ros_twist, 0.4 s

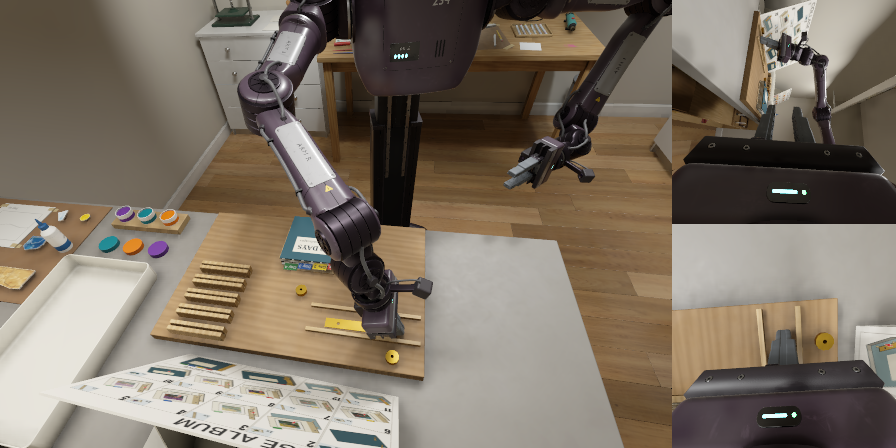R 632 -111 37, 7 34 -94, 98 -20 0, 0. L 336 196 132, 48 -88 0, 0 0 100, 24. Base. Camera 922 -192 663, -68 -3 -73, 4 100 -8

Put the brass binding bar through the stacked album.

right_twist: {linear: {x: -0.020, y: -0.083, z: -0.002}, angular: {x: 0.00, y: 0.00, z: 0.00}}
right_gripper: {position: 0.000}
left_twist: {linear: {x: 0.000, y: 0.001, z: 0.000}, angular: {x: 0.00, y: 0.00, z: 0.00}}
left_gripper: {position: 0.024}
cmd_vel: {linear: {x: 0.000, y: 0.001}, angular: {z: 0.002}}
